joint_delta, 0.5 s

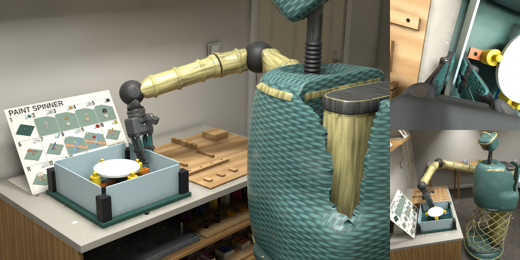R joints 102 13 75 92 117 84 68, 658 133 83, -29 -3 -96, -10 100 0, 14. Torso joints 613. Base. Camera -879 1062 731, 77 -57 -29, -60 -80 -1

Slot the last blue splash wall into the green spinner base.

R560511535514534539516540 B500500500
